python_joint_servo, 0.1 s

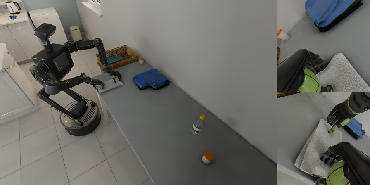R joints 94 31 -115 115 -137 41 -117, 446 -5 819, 8 5 -100, 70 71 9, 41, tips 15 19 124, 21 75 125, 4 74 125, -12 75 122, -28 76 109. L joints 99 19 -120 82 68 -75 114, 584 148 819, -2 -4 -100, -72 -69 4, 42, tips 13 -17 124, 21 -74 125, 4 -74 125, -12 -75 121, -28 -76 109. Torso joints 344. Base. Camera 1158 -928 1811, -21 68 -70, 96 28 -2
right.servo_j([1.646, 0.540, -1.999, 2.002, -2.391, 0.723, -2.036])
right.gripper.move(0.041)
right.move_thumb(0.015, 0.019, 0.124)
right.move_index(0.021, 0.075, 0.125)
right.move_middle(0.004, 0.074, 0.125)
right.move_ring(-0.012, 0.075, 0.122)
right.move_little(-0.028, 0.076, 0.109)
left.servo_j([1.729, 0.337, -2.103, 1.432, 1.191, -1.305, 1.995])
left.gripper.move(0.042)
left.move_thumb(0.013, -0.017, 0.124)
left.move_index(0.021, -0.074, 0.125)
left.move_middle(0.004, -0.074, 0.125)
left.move_ring(-0.012, -0.075, 0.121)
left.move_little(-0.028, -0.076, 0.109)
torso.move(0.344)
base.move(0.000, 0.000, 0.000)

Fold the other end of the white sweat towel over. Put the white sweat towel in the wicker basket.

right.servo_j([1.644, 0.521, -2.006, 1.979, -2.364, 0.718, -2.048])
right.gripper.move(0.033)
right.move_thumb(0.015, 0.023, 0.124)
right.move_index(0.021, 0.070, 0.125)
right.move_middle(0.004, 0.070, 0.125)
right.move_ring(-0.012, 0.070, 0.122)
right.move_little(-0.028, 0.071, 0.109)
left.servo_j([1.719, 0.327, -2.112, 1.431, 1.182, -1.310, 2.006])
left.gripper.move(0.034)
left.move_thumb(0.015, -0.021, 0.124)
left.move_index(0.021, -0.069, 0.125)
left.move_middle(0.004, -0.069, 0.125)
left.move_ring(-0.012, -0.070, 0.121)
left.move_little(-0.027, -0.070, 0.109)
